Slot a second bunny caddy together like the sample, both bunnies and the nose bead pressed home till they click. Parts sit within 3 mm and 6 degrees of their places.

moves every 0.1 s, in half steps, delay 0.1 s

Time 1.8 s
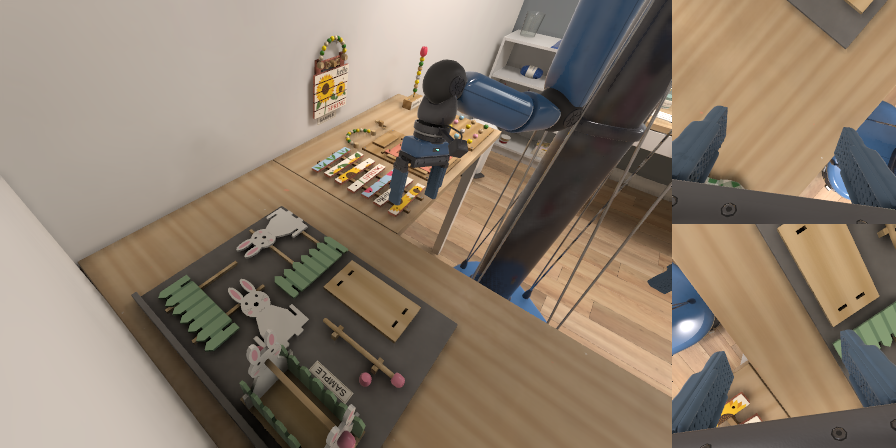C545 R547614383493597475413482454094e625576421 L614590301461592497517511598094e689567355

hold
B502497495
B506489482
B511479465
B515470450
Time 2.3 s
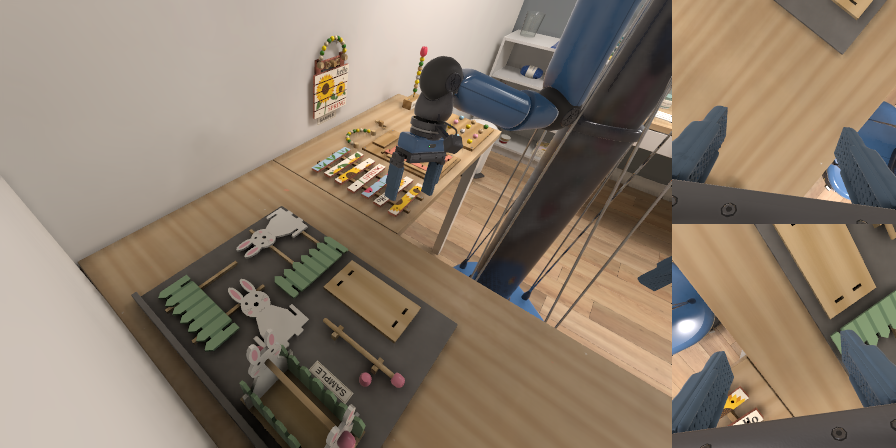C545 R542613389491597476411481459094e620576422 L604590304460592499522511597094e680567354

B518464440
B519461436
B519462437
B517467444
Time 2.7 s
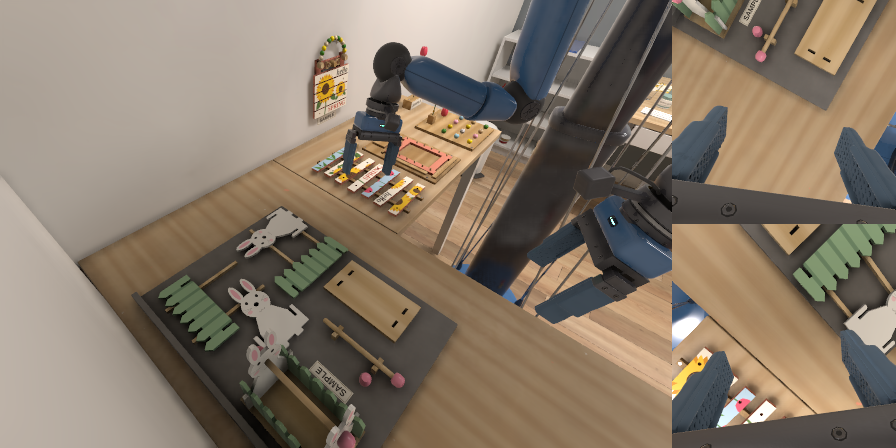C545 R517614412487597478404482477094e603576430 L562591317462592506540511591094e649567351

B513474455
B508484471
B502494488
hold
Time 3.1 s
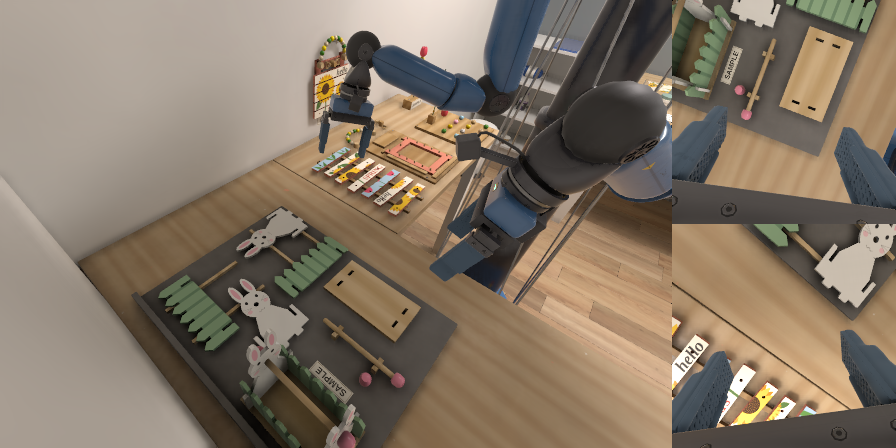C545 R508614426485597478403482486094e595576435 L544591327463592509549511587094e634567353

hold
hold
hold
hold
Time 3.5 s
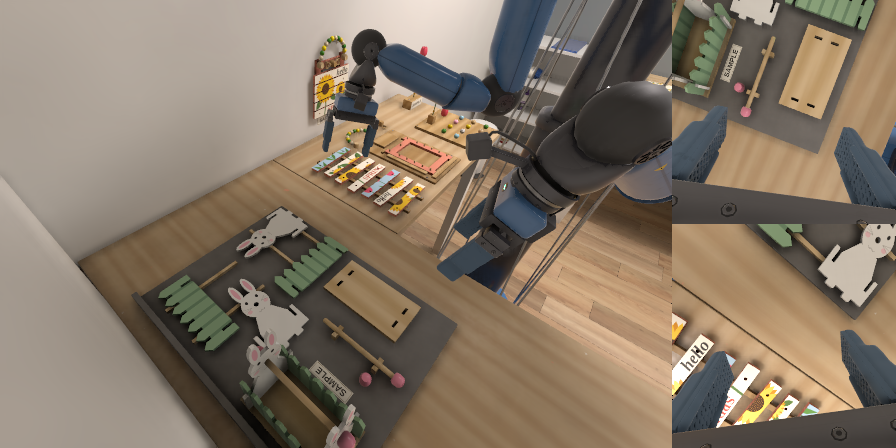C545 R510613425485597479403482486094e596576435 L547590326462592510549511587094e635567353

hold
hold
hold
hold
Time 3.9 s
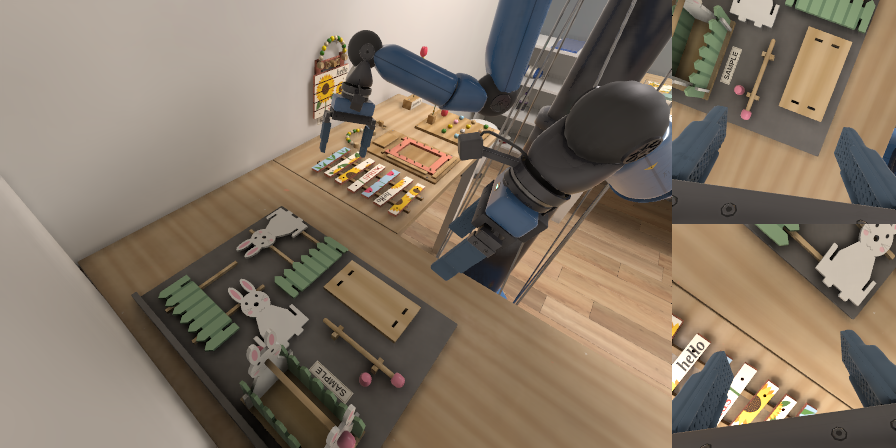C545 R509614426485597479403482486094e596576435 L545591327462592510549511587094e634567353

R499498494502488502484 L500498500498504502460
R492498487507472505500 L494496501495508505460
R480496466513452510500 L484490502489516509460
R467492446516434516500 L478486503486524514460
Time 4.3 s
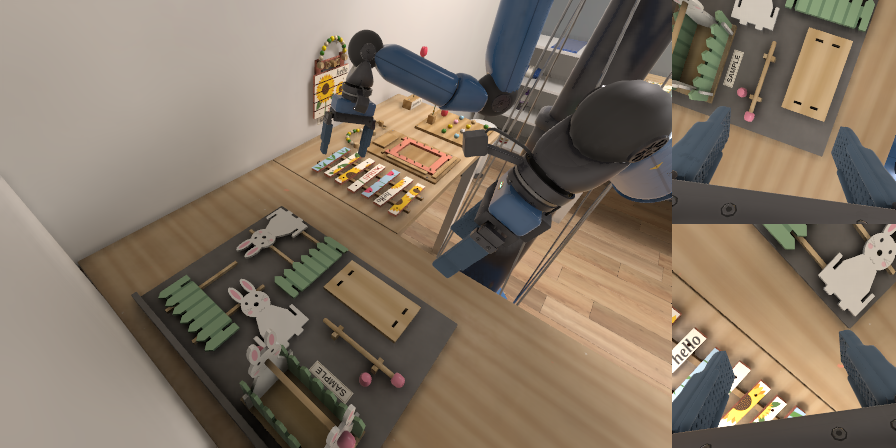C545 R508613422485597481409479465078e594576436 L544589327459591508554517583074e635567353

R463488430519424520500 L472480501482530518462
R462486422521422520500 L466474502477536523500
R462484420521420520500 L466472502475540523500
R464486424523420519500 L466472502475540523500
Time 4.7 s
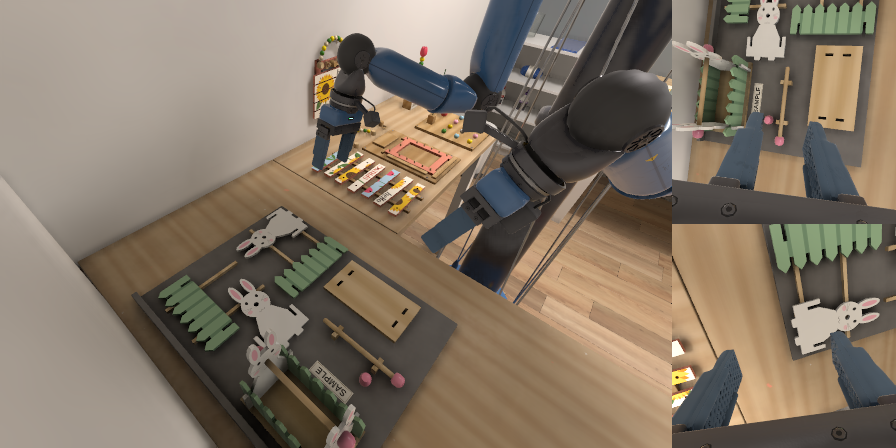C545 R499610405481597486448478417078e584576435 L537584327447585506569538561036e634567354

R467488425526420517500 L468472502475542525500
R469486427528420515500 L470472504475542525500
R471486431530418512500 L472474503475540525500
R476488432531418510500 L474474503473542525500
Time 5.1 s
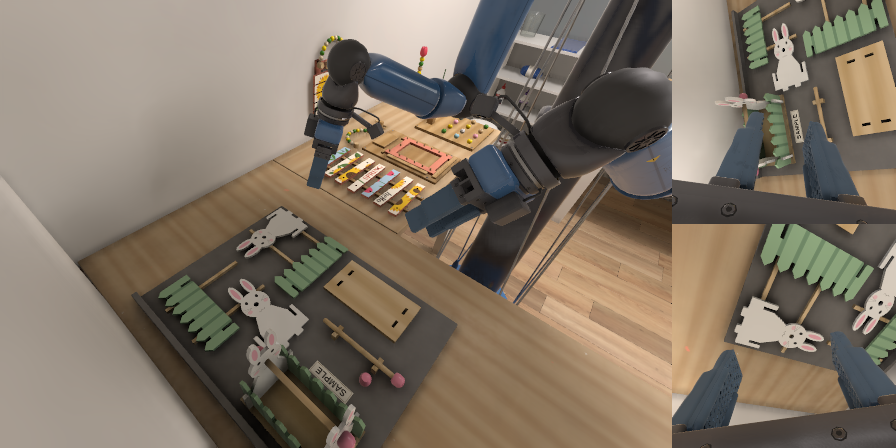C545 R492608389476597494509496400078e573575429 L530578328434575509574561529036e635567353

R476488434531418506500 L478474503473542525500
R476486434533418504500 L478474503473542525500
R476488436534418502500 L478474505475542525500
R478488436536418498500 L476472505475542523500
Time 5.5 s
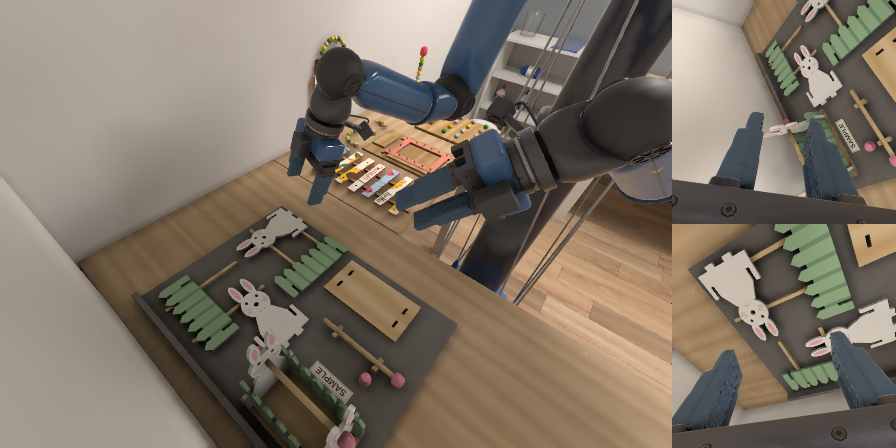C545 R487605375474596503565520427078e563572419 L525573329425564518564577492036e634567352

R478488434536420496500 L476470505473540523500
R476488432535420494500 L475470507473542525500
R474488435535420490500 L475470509475542523500
R474486433535420488500 L473470507475538523500
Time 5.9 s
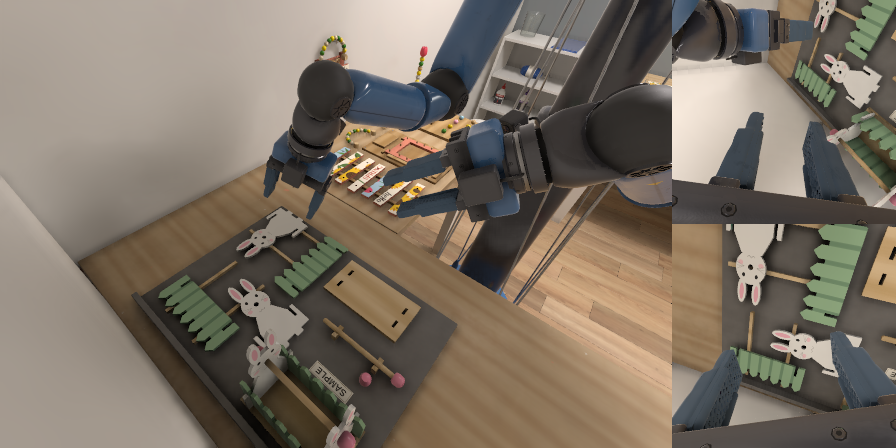C545 R481603360474596514595528484078e553565405 L520566330422555530541581459036e630564348

R471488429535422486500 L477476507478534521500
R469488429534422484500 L483480506484528516500
R472488437530428482500 L488486503489518509500
R483492460519452488500 L494492503493510505500
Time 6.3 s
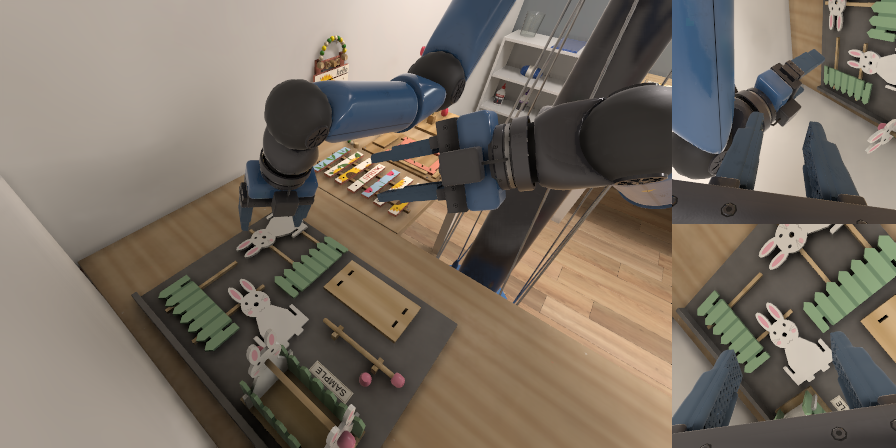C545 R475600345475594524589512545078e543552390 L515562331423550540521579442036e626561345

hold
hold
hold
R500498502500500500500
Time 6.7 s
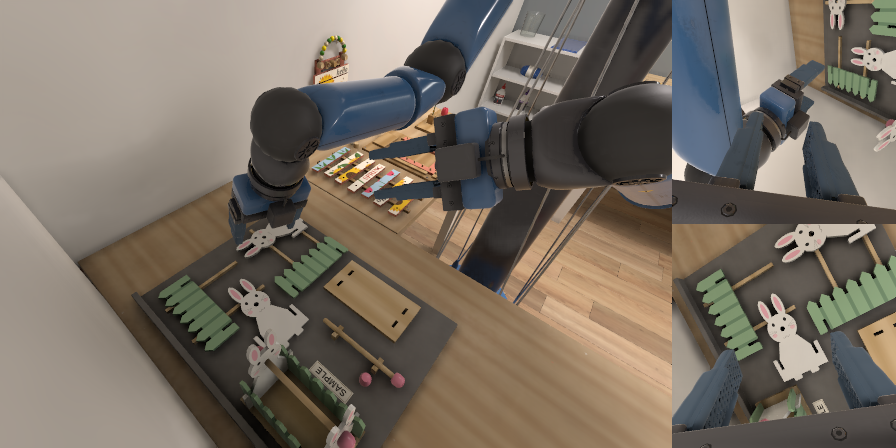C545 R474600343475594524585509552078e542550388 L515561332423550540519578441036e625560345

R500500500
hold
hold
hold
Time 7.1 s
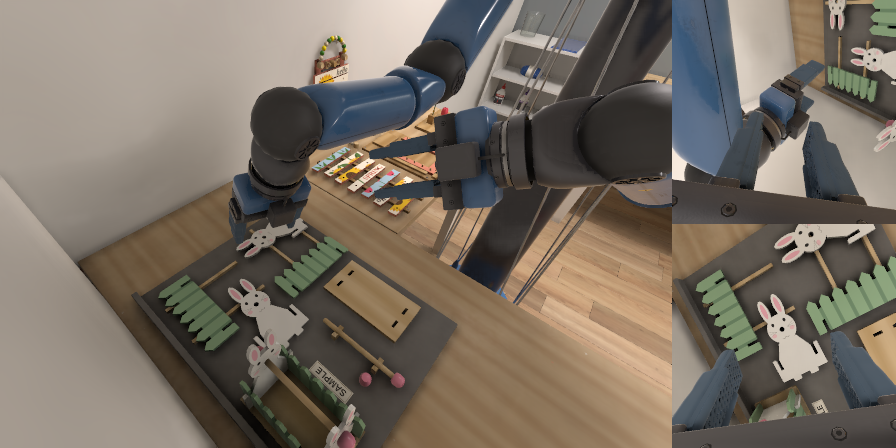C545 R474600343475594524585509552078e542550388 L515562331423550540519578441036e625560345

R500500502 L500502502
R500510502e500512500 L500510502e500510500
R500522500e500524500 L500522502e500524500
R500534500e500536500 L500532500e500536500
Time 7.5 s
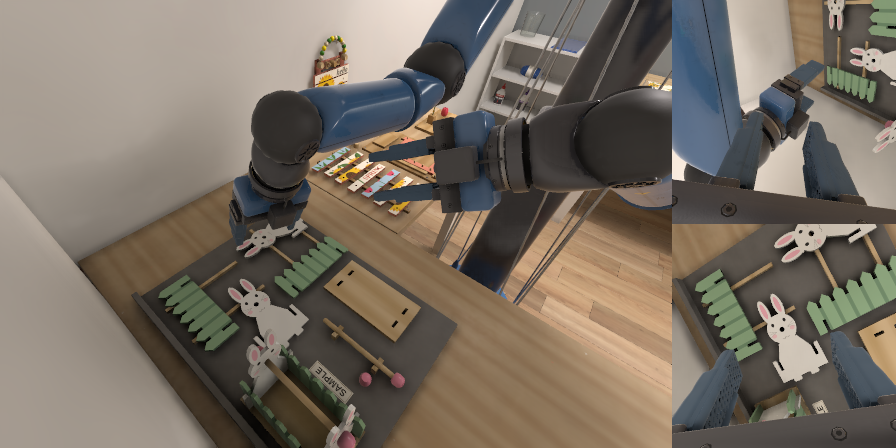C545 R474603343475594524585509552078e542552388 L515564332423550540519578441036e626563345

R500542498e502542500 L500542498e502542500
R500552500e502544500 L500552498e502544500
R500550500e502542500 L500550500e502544502
R502542502e500542500 L502542502e502542500
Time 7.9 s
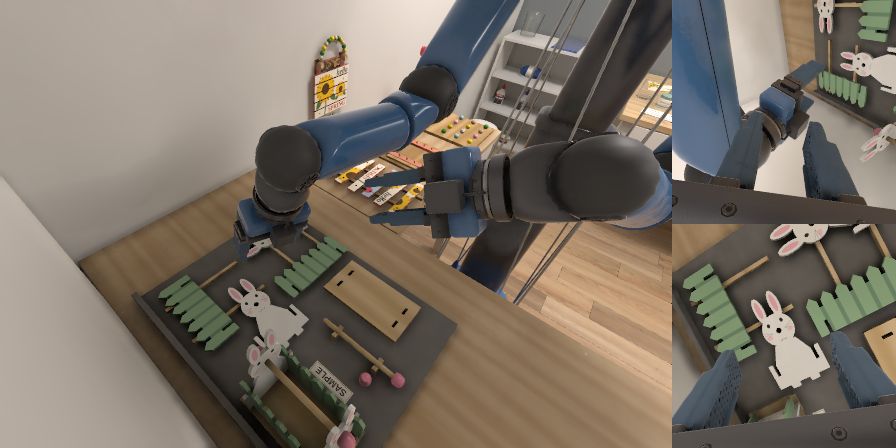C545 R474614343475594525585509552078e542562388 L515575331423550540519578441036e626572345

R502538500e500542500 L502538502e500542500
R500542500e500542500 L500542500e500542500
R500540500e500542500 L500540500e500542500
R500540500e500542500 L500540500e500542500
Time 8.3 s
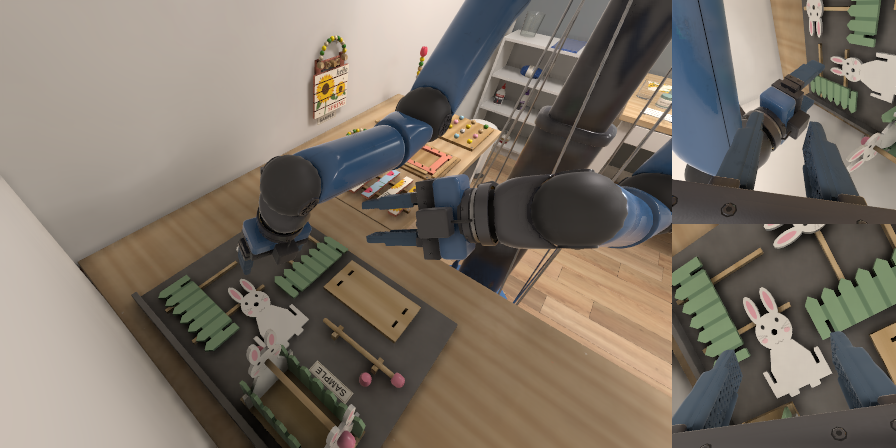C545 R474623343475594524585509552078e542571388 L515584332423550540519578441036e626582345

R500540500e500542500 L500540500e500542500
R500542500e500542500 L500544500e500542500
R500540502e500542500 L500540502e500542500
R500540502e500542500 L502540502e500542500
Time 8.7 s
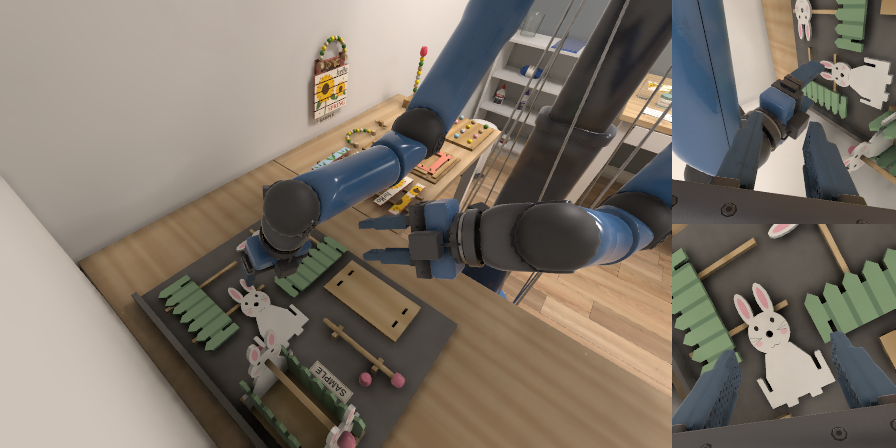C545 R474632343475594524585509552078e542580388 L515593331423550540519578441036e626591345

R500540500e500542500 L502540500e500542500
R500540500e500542500 L500542500e500542500
R500540500e500542500 L500540500e500540500
R500536500e500540500 L500534500e498540498
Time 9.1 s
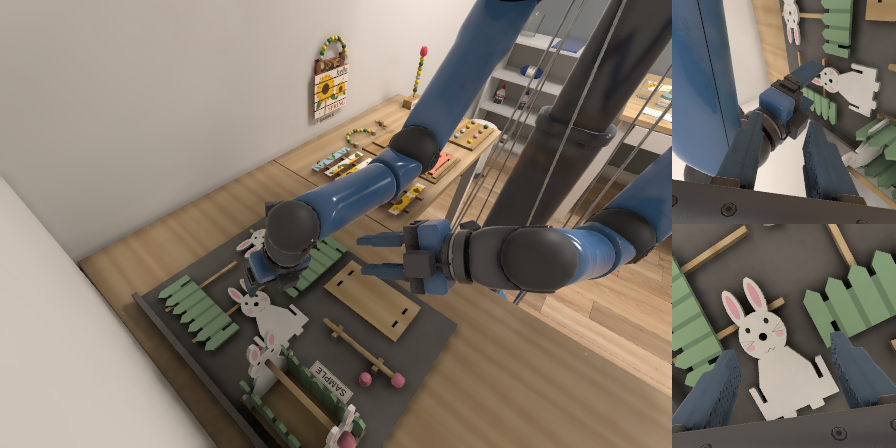C545 R474641343475594524585509552078e542590388 L515603332423550540519578441036e626600345

R500524500e500538500 L500522500e498534498
R502510500e500522500 L500510500e498520498
hold
hold
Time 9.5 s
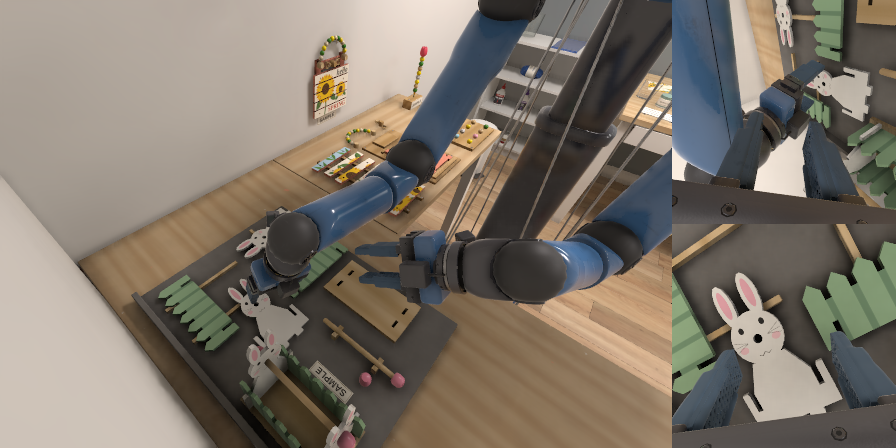C545 R474644343475594524585509552078e542595388 L515606331423550540520578441036e625605344

L502502502
hold
hold
R497500490502488500500 L507496495
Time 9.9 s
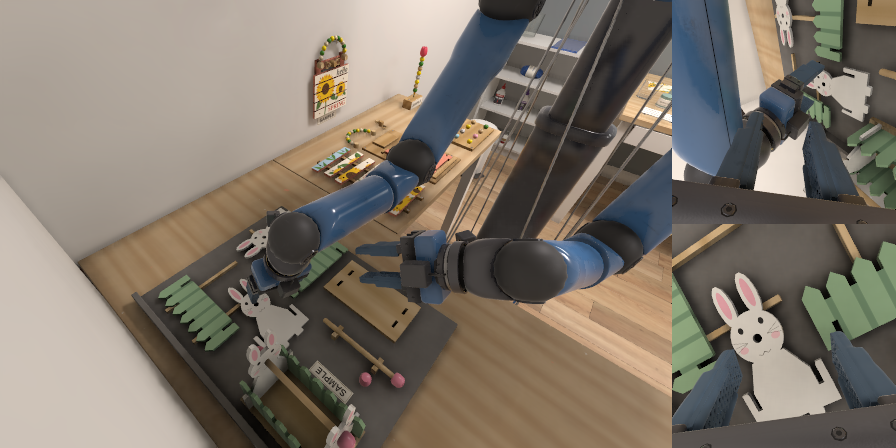C545 R474644343475594524585509552078e542595388 L515606332423550540520578441036e625605345

R495498472506470497500 L519492490500502502500
R494506465509462493500 L521492489
R490520467511460493500
R491522479507470495500
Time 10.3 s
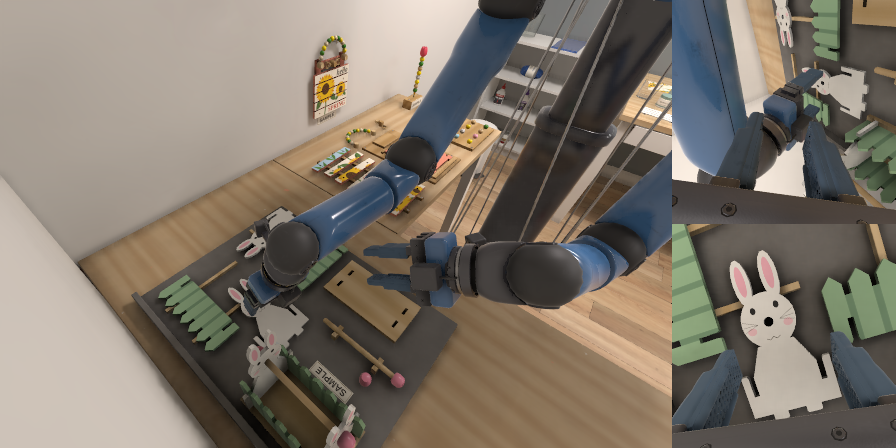C545 R472646337473593524569501573078e540589383 L519605330423549541518578441036e627606344

hold
R498502500500498500500 L498498502
hold
hold
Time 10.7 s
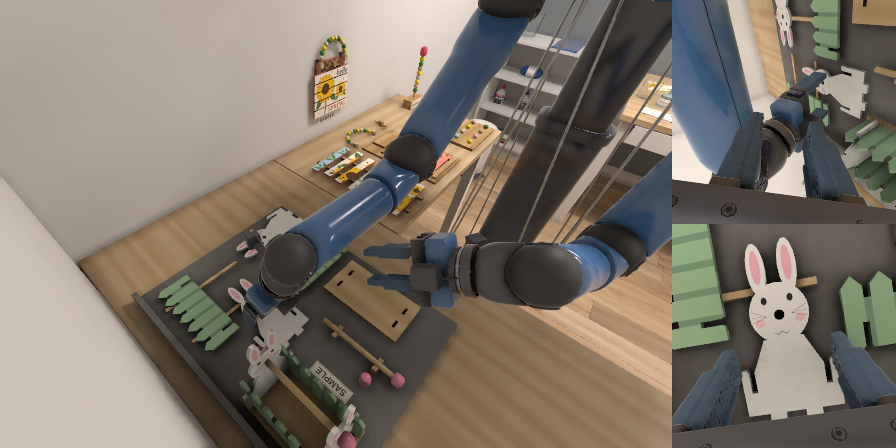C545 R472648336473593523565500576078e540588383 L518605330423549541518578441036e627606344

hold
R498510502
R495522505
R489536509
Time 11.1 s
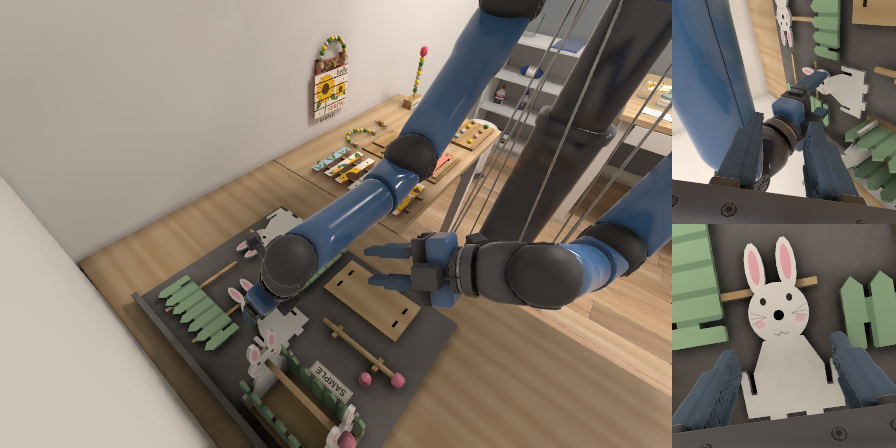C545 R471650336473593524565500576078e539588383 L518605330423549541518578441036e627606344

R485546512
R489542511
R493528507
R496512502
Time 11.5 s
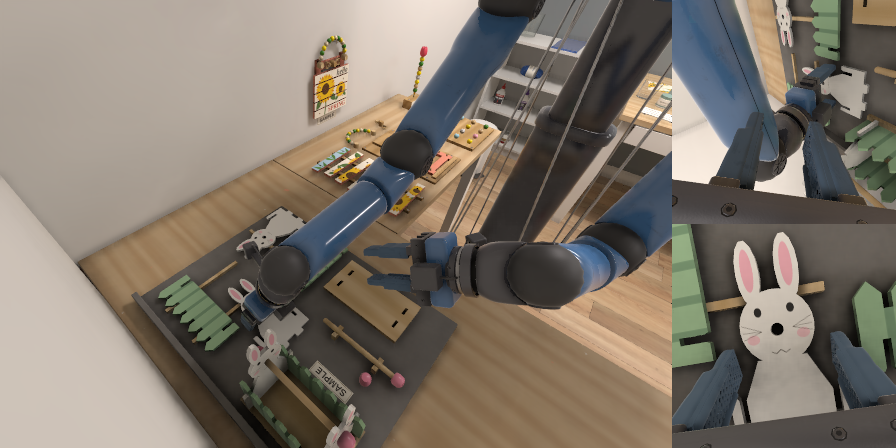C545 R469659338473593524565500576078e537586382 L518605330423549541518578441036e627606344

hold
hold
R500500500500500500460
R500500500500500500460
R500500500500500500460
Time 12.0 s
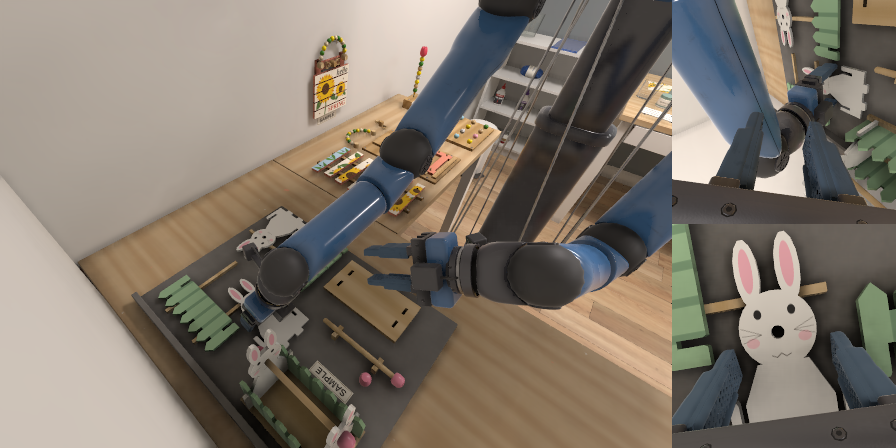C545 R468659338472593523565500576078e537586382 L518605330423549541518578441036e627606344

hold
R502500500500500500460
R500500502500500500490
R500498500500500500490
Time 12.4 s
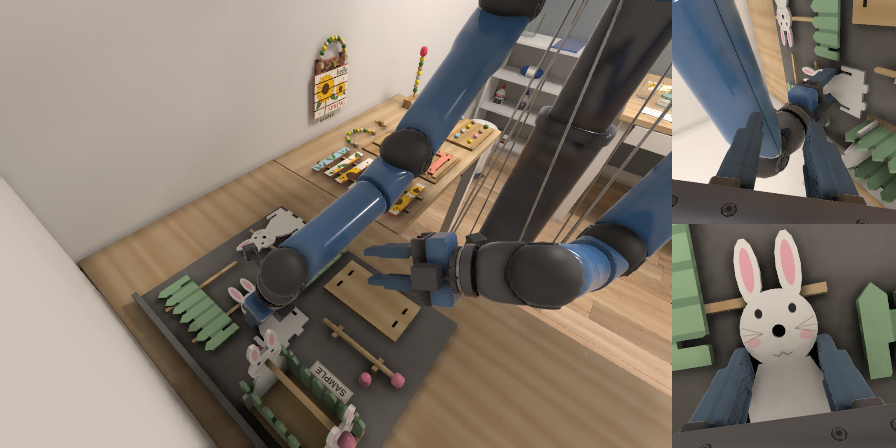C545 R469659338472593523565500576056e537586382 L518605330423549541518578441036e627606344

R500494500500500500490
R496482499498504500500
R490468497494512501500
R482458498486532500500
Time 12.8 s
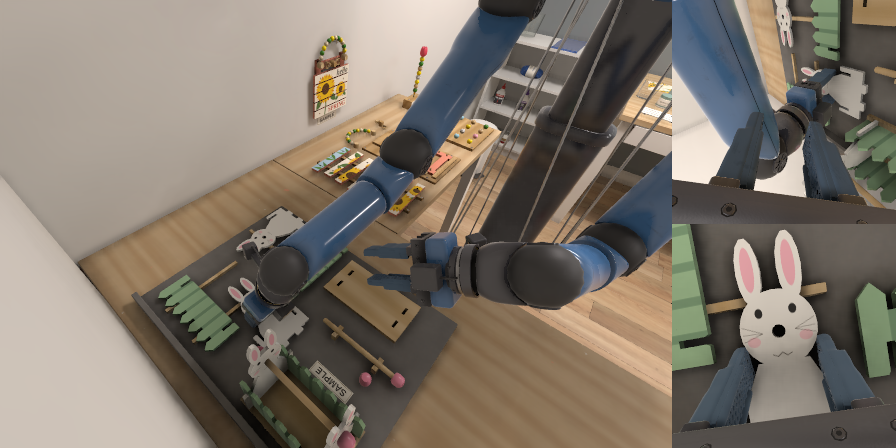C545 R468657338473593523567501575056e536586383 L518605330423549541518578441036e627606344

R478460501476560499500
R480464502469578498500
R485466508469584496500
R492466515469584494500
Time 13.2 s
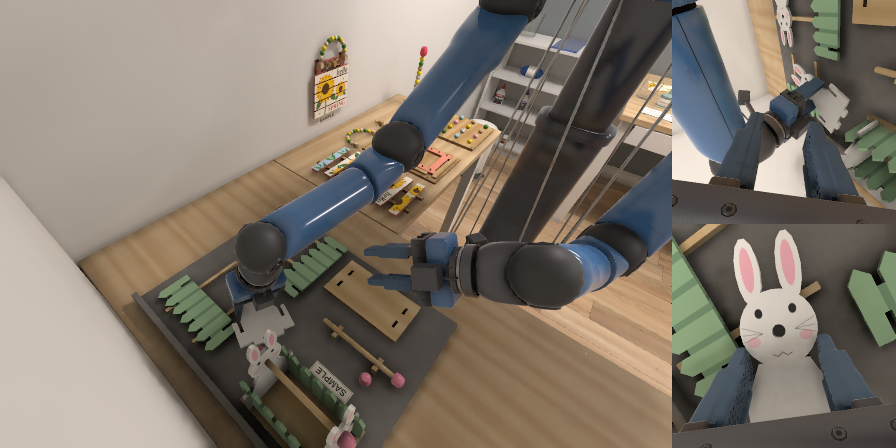C545 R464648338483597515593511535056e531582385 L518605330423549541518578441036e627606344

R500466520469584494500
R509468525472584489500
R516468528474584485500
R520468530474584483500
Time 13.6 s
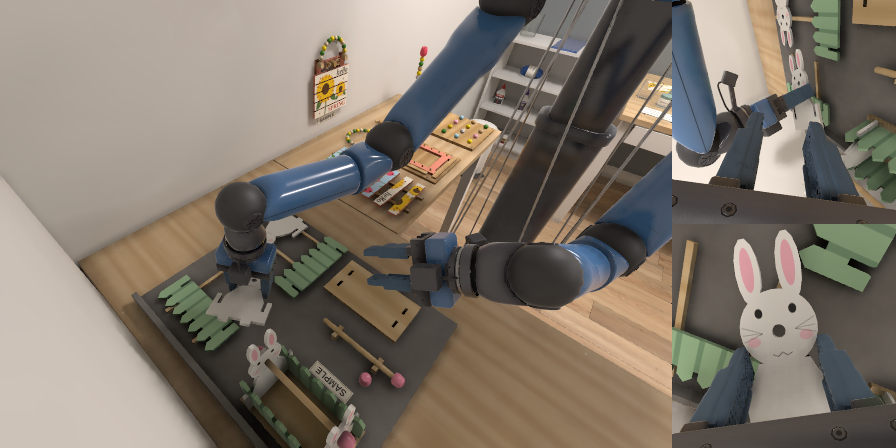C545 R464641343495600500595505470056e530589393 L518605330423549541518578441036e627606344

R526470531475582481500
R530472533475580477500 L498500502
R534472532476580471500 L494504503
R538474530478580466500 L485510508
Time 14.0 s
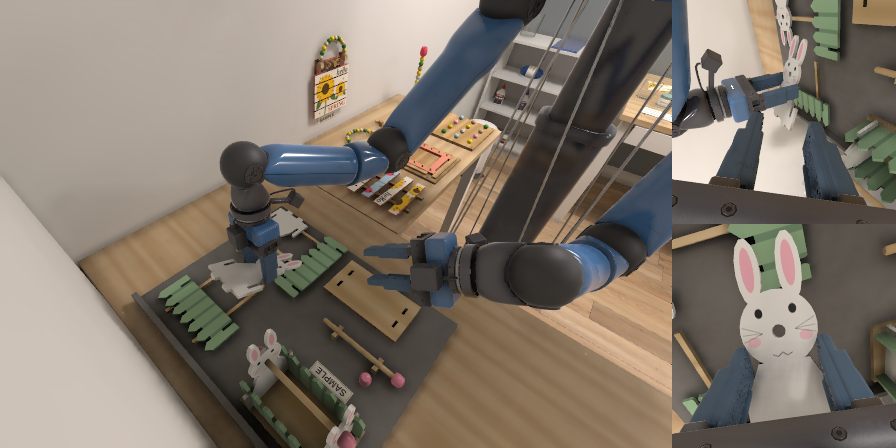C545 R470634350504598481559482421056e533598404 L518605330423549541518578441036e627605344

R539476525479578464500 L475516513
R541480523479574460500 L466522518
R541480519479572456500 L457528523
R540484513480570452500 L453530524498498500500
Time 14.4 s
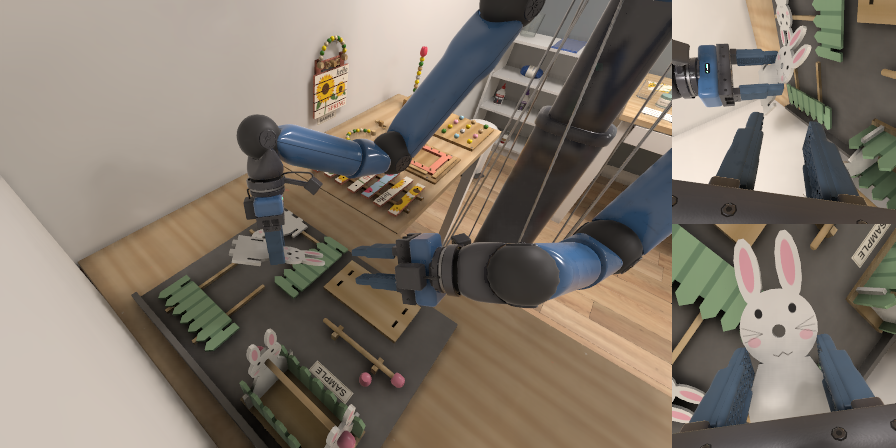C545 R479629355514590459498459409056e539605414 L512609333423549541518578441036e623604345

R537488506482568448500 L453528524
R534492498483564442500 L458528521
R531494490483560440500 L464524521
R524500483484556437500 L468522518
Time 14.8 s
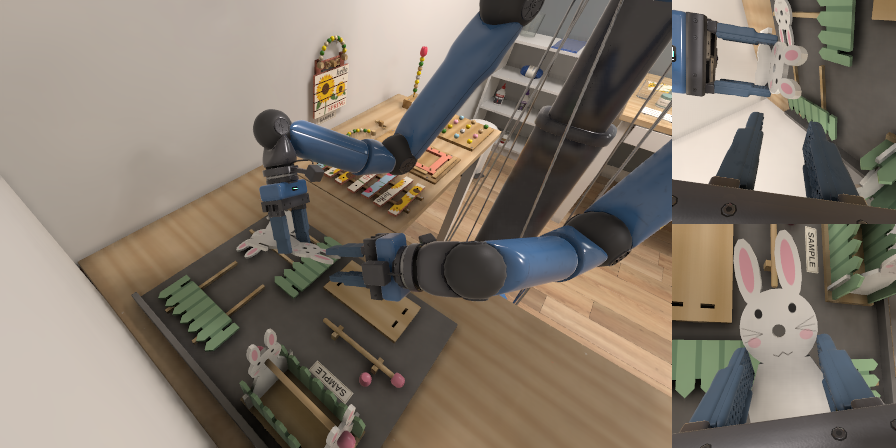C545 R487627356522575438439461431056e544610420 L502615338423549540519578440036e618601347

R517504476486550437500 L468520518
R509506477489538447500 L470518516
R504506481491526463500 L470518516
R501502488496514480500 L473516513
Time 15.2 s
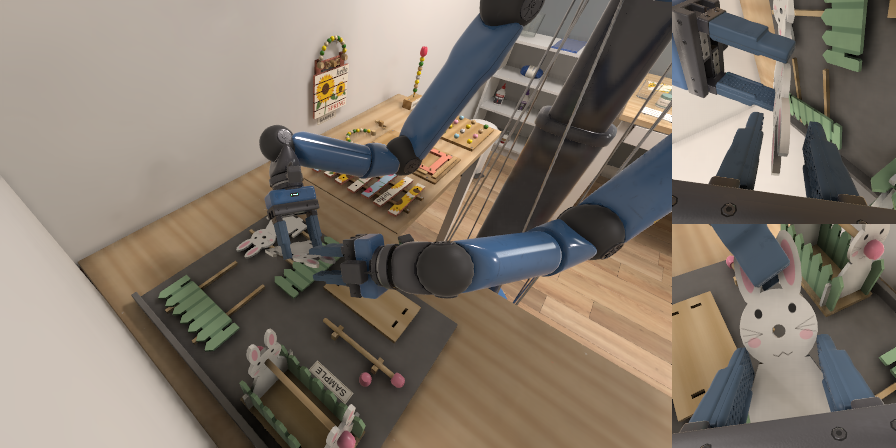C545 R490628351528558424409489459056e547612422 L494620342423549540519578440036e613597348

L479514511
L485508508
R502500500500500500500 L491506505
L494502503
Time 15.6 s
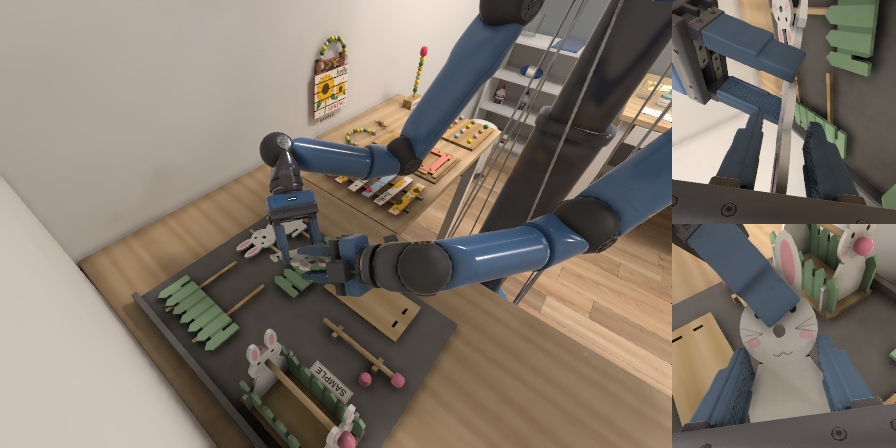C545 R490628350528556422407494463056e547612422 L490623344423549540519578440036e610595348

L498500502
hold
hold
L502500500500500500464
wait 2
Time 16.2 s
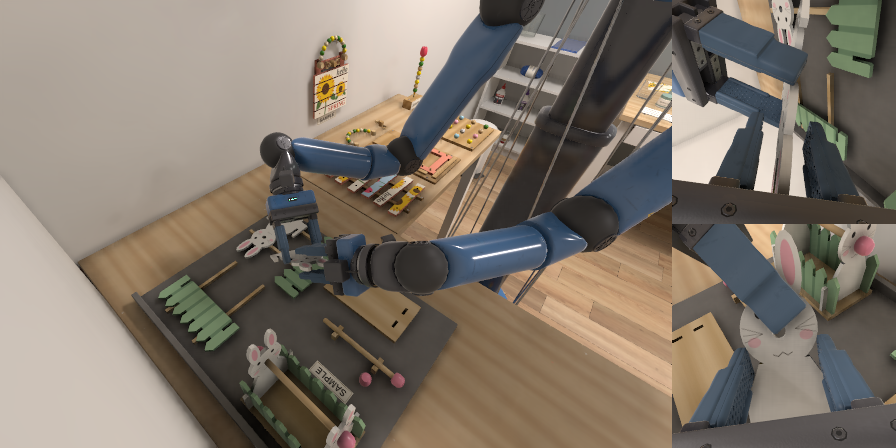C545 R490628350528556422407494463056e547612422 L490623345423549540519578440036e610595348

L500498500
hold
hold
hold
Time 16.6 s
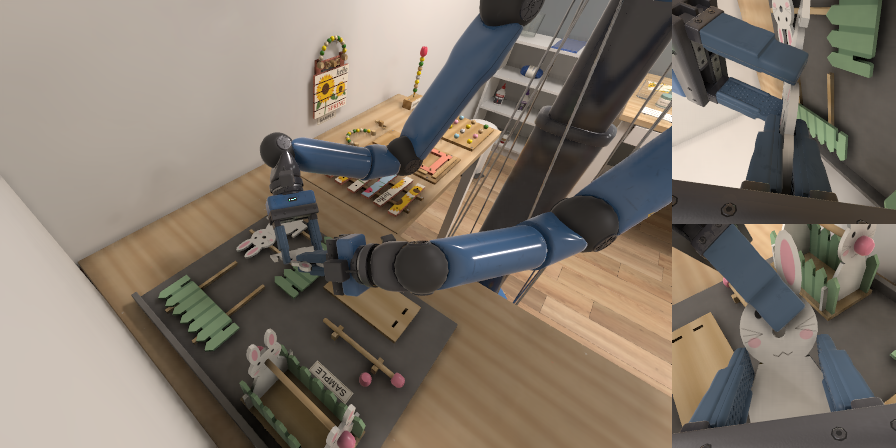C545 R490628350528556422407494463056e547612422 L490623345423549540519578440009e610594348

hold
hold
hold
R500498500500500500522
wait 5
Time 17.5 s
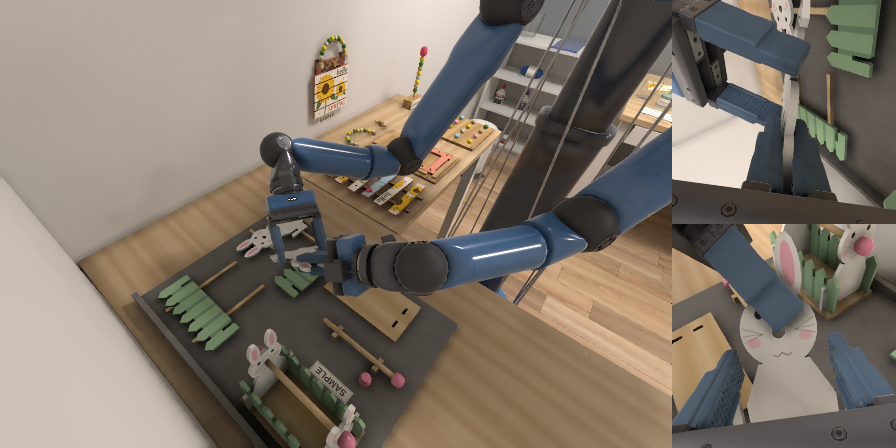C545 R490628350528556422407494463078e547612422 L490623345423549540519578440009e610594348

R499496504 L504500498498498496500
R497492512 L511500493493496493500
R489490528504506500500 L528500484486492488500
R479490545512520499500 L549496476477486481500
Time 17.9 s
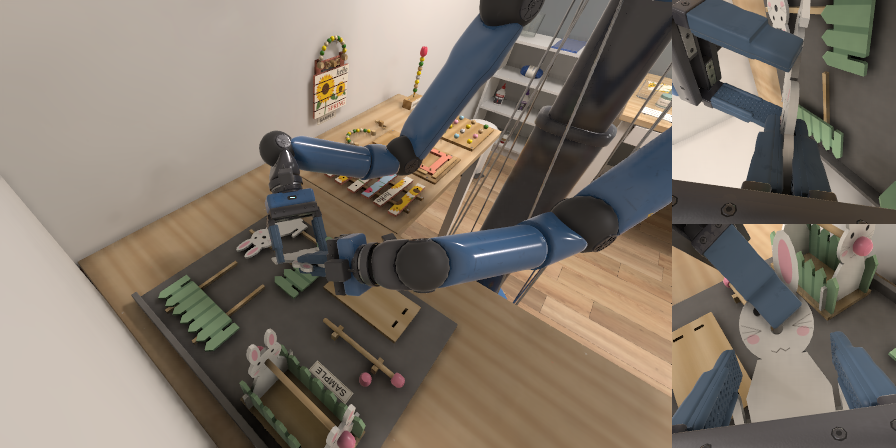C545 R489627352528556422407494463078e547612423 L491623343424554536523575438009e612597349

R468498564522534495500 L569492473473480473500
R458512582530546494500 L583488474468478470500
R453524590534552494500 L590488477466476470500
R451532595535556494500 L593490483464476470500
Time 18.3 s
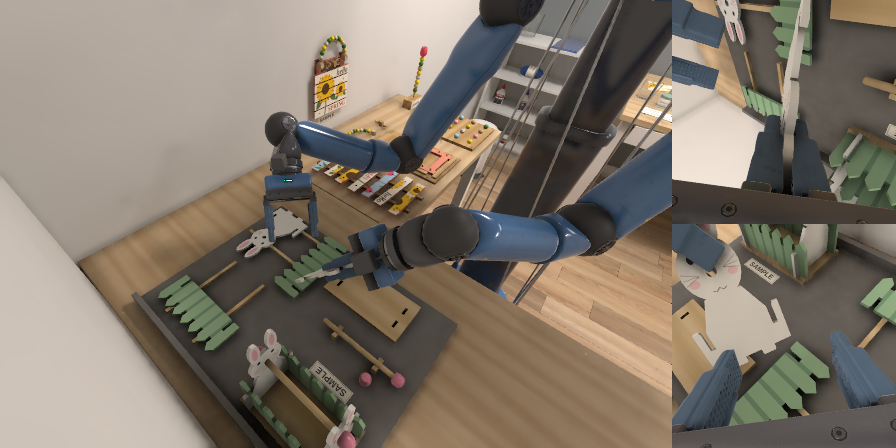C545 R481628367508569428400502491078e550614428 L507622337433573512546553429009e620604354

R453538592535558494500 L593496489464476470500
R457542590535560492500 L594502493464476470500
R464548585533560492500 L592510495464478472500
R469552574533560492500 L586518497467480476500
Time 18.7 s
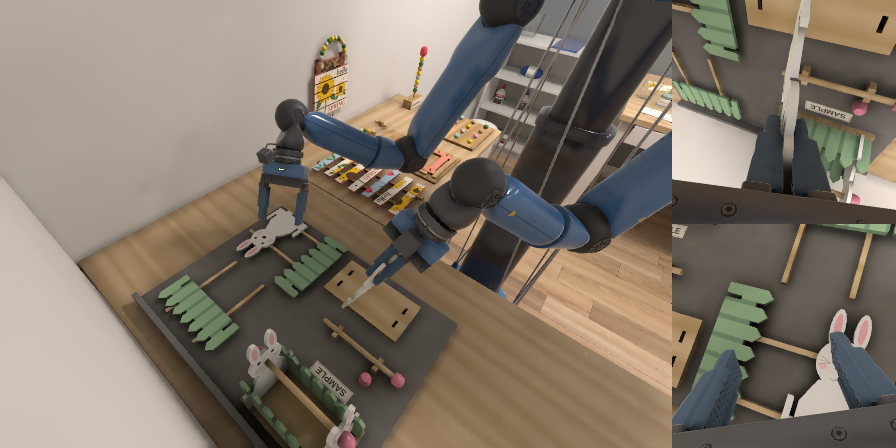C545 R471637387485585450407505535078e554615430 L527621335451585479567521429009e627609362

R479548555527550493500 L566520500474484481500
R488538530518534496500 L540520501482488486500
R493526511510518499500 L516516500491494491500
R496512502506506499500 L506510499
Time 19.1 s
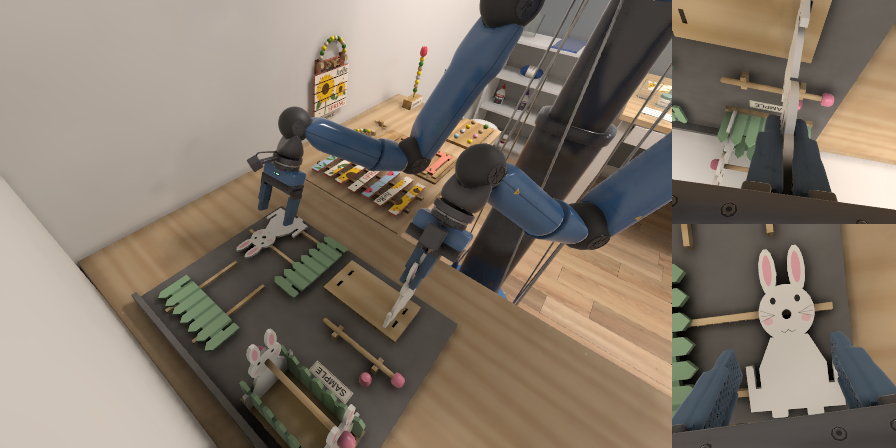C545 R467646398477593471423500564078e556616430 L540625335465585460576501435009e631612366

hold
R500498498500500500500
L500498502
hold
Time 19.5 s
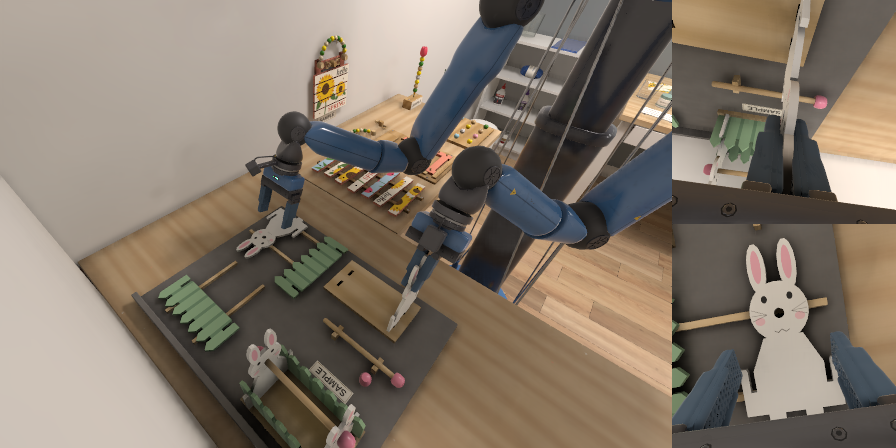C545 R467647398476593473424499565078e555616429 L540626334466585460576500435009e631612366

hold
L498500502
hold
hold
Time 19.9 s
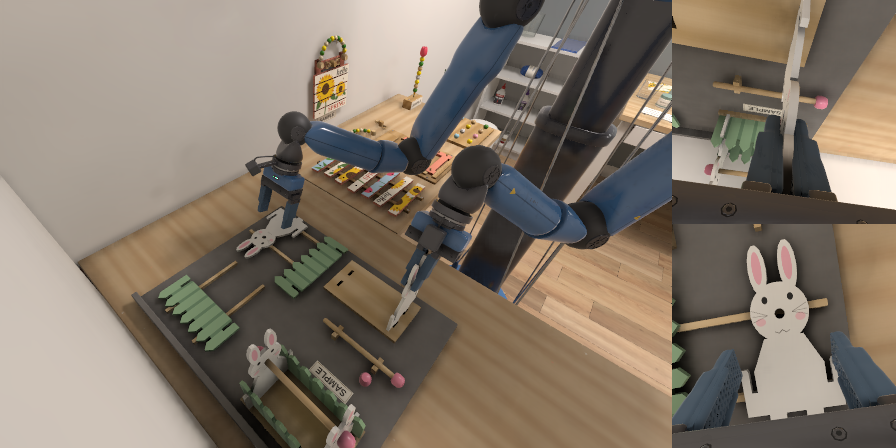C545 R467647398476593473424499565078e555616429 L540626335466585460576500435009e631612366

hold
R500504500 L502504500498498502500
R498512496 L502508498
R495526493 L502508498
R493534491 L500506498
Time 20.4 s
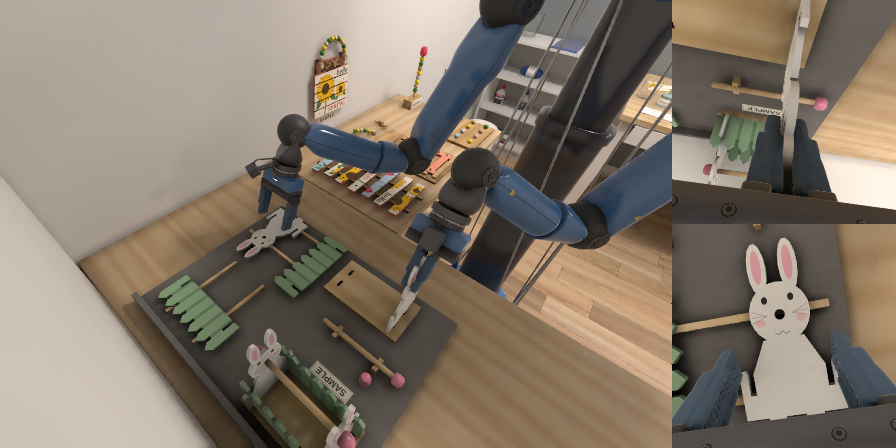C545 R466650397476593473424500565078e555616429 L540627335465584459576500435009e632612366

R493538489 L500506500
R491536489 L500506500
R493526491 L500508500
R497516494 L500512500
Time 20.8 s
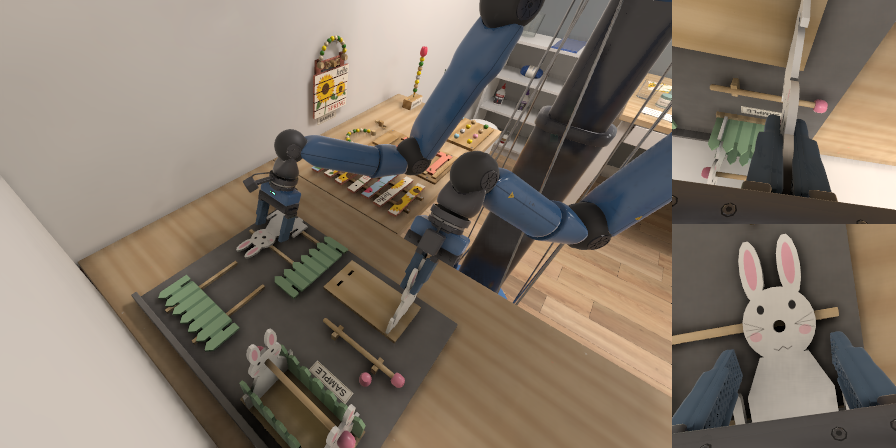C545 R464658394477593473424500564078e555616429 L540629335465584459576500435009e633613366

R498508498 L500516500
L500516502
L500522500
R500500500 L500526500500500500500
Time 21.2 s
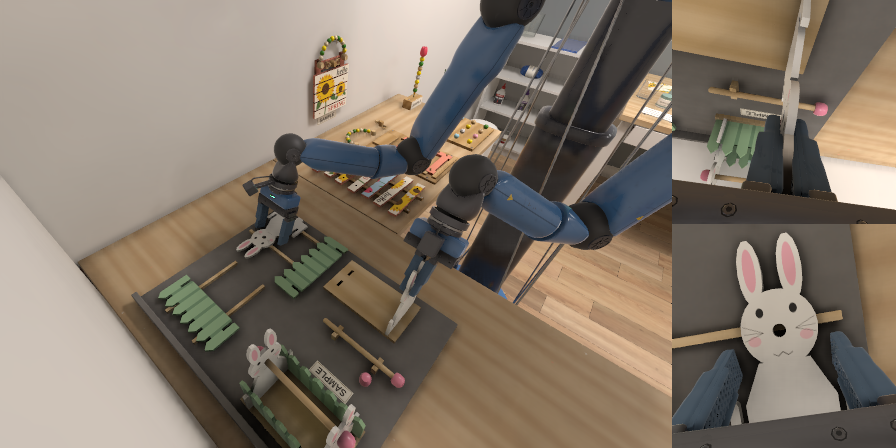C545 R464658394476593473424499565078e555615428 L540630335465584459576500436009e633613366

hold
hold
L500516500
L500506500
L500502500
